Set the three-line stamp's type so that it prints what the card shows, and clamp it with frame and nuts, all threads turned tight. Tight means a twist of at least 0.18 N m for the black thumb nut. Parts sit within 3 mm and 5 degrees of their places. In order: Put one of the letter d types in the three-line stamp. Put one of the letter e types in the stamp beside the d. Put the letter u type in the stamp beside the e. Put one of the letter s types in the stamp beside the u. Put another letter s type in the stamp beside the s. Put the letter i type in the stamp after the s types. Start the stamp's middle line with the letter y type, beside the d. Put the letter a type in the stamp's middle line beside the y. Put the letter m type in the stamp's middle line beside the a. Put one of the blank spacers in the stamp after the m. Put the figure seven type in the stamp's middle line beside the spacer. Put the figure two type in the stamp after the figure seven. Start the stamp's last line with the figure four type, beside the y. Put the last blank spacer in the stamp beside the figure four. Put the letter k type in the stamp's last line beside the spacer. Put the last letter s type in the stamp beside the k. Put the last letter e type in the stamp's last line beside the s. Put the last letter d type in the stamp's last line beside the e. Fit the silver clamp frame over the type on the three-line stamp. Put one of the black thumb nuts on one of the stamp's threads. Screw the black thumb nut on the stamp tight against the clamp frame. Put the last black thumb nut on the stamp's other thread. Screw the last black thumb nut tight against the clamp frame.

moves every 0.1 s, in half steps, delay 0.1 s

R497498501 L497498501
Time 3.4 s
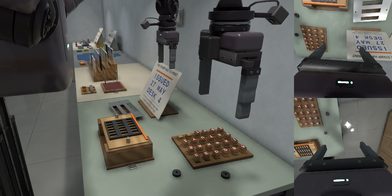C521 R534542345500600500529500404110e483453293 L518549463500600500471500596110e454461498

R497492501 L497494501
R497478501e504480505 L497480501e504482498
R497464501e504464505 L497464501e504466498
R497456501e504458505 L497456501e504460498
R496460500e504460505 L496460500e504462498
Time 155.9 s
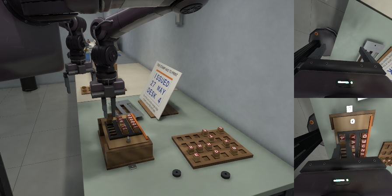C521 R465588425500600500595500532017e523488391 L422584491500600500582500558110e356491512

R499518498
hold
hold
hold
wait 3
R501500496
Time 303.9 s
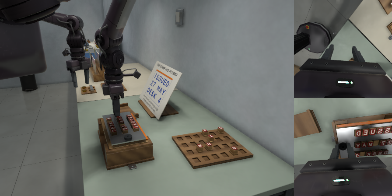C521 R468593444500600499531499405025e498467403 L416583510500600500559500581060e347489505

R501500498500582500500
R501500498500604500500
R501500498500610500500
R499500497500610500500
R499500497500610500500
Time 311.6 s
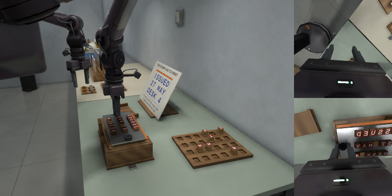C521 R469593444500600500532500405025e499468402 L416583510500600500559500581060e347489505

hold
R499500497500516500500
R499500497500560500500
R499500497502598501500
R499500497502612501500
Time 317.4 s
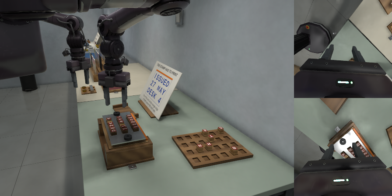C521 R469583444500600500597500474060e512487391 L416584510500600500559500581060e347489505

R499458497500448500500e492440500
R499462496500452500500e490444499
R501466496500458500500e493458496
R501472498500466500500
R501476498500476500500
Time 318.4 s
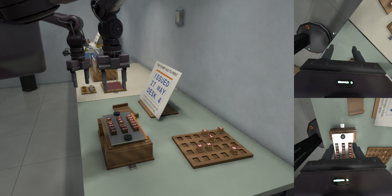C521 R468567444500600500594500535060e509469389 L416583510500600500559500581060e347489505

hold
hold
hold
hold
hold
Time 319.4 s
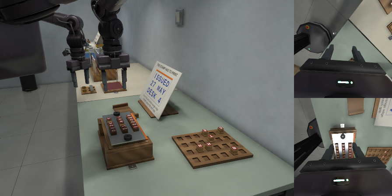C521 R469567444500600500594500535060e509469389 L416583510500600500559500581060e347489505

done
